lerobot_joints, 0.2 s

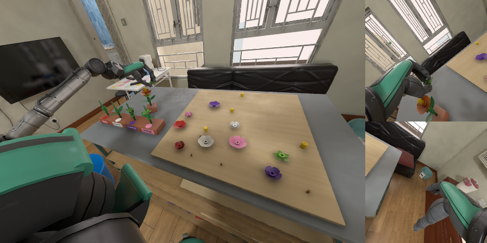R joints 122 73 -66 108 87 -98 34, 482 -323 1134, 0 0 -100, 100 0 0, 96, tips 15 -12 123, 21 106 124, 4 106 125, -13 107 122, -28 104 102. L joints 115 119 -84 105 102 -43 -12, 444 592 1025, 47 1 -88, -88 -10 -47, 12, tips 15 -33 125, 24 -61 125, 6 -59 125, -10 -41 61, -22 -40 55. Torso joints 165. Base. Head 45 30. Camera 164 64 1217, 49 61 -62, 69 -71 -16
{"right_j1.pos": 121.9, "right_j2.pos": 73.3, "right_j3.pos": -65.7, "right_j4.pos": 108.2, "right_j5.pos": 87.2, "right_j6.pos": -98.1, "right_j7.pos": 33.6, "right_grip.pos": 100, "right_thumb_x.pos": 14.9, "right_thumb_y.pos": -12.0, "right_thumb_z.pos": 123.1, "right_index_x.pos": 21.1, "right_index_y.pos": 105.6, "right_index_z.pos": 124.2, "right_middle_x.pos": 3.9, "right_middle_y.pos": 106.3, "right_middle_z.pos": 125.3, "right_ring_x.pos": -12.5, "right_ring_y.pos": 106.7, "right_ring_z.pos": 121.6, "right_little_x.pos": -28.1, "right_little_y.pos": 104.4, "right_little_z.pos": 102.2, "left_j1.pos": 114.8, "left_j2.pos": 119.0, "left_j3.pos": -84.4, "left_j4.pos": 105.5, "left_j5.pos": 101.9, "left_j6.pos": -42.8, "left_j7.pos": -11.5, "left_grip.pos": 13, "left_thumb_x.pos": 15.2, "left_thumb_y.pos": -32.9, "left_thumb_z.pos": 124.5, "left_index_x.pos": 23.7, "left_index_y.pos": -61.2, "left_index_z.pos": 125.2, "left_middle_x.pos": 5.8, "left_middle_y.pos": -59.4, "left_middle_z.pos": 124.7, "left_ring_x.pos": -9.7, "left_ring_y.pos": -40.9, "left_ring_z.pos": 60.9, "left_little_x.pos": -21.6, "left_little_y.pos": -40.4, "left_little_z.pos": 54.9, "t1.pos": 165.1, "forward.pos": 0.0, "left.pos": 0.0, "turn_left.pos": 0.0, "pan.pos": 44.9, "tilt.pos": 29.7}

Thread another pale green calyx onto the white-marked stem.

{"right_j1.pos": 122.1, "right_j2.pos": 73.1, "right_j3.pos": -65.6, "right_j4.pos": 108.0, "right_j5.pos": 87.2, "right_j6.pos": -98.3, "right_j7.pos": 33.6, "right_grip.pos": 100, "right_thumb_x.pos": 14.9, "right_thumb_y.pos": -12.0, "right_thumb_z.pos": 123.1, "right_index_x.pos": 21.1, "right_index_y.pos": 105.6, "right_index_z.pos": 124.2, "right_middle_x.pos": 3.9, "right_middle_y.pos": 106.3, "right_middle_z.pos": 125.3, "right_ring_x.pos": -12.6, "right_ring_y.pos": 106.7, "right_ring_z.pos": 121.6, "right_little_x.pos": -28.1, "right_little_y.pos": 104.3, "right_little_z.pos": 102.2, "left_j1.pos": 122.1, "left_j2.pos": 125.6, "left_j3.pos": -86.9, "left_j4.pos": 102.1, "left_j5.pos": 112.6, "left_j6.pos": -47.8, "left_j7.pos": -27.8, "left_grip.pos": 0, "left_thumb_x.pos": 15.1, "left_thumb_y.pos": -36.5, "left_thumb_z.pos": 123.3, "left_index_x.pos": 23.8, "left_index_y.pos": -59.9, "left_index_z.pos": 125.2, "left_middle_x.pos": 6.8, "left_middle_y.pos": -58.4, "left_middle_z.pos": 124.7, "left_ring_x.pos": -9.8, "left_ring_y.pos": -40.7, "left_ring_z.pos": 61.2, "left_little_x.pos": -21.0, "left_little_y.pos": -39.9, "left_little_z.pos": 55.4, "t1.pos": 163.8, "forward.pos": 0.0, "left.pos": 0.0, "turn_left.pos": 0.0, "pan.pos": 44.9, "tilt.pos": 29.7}
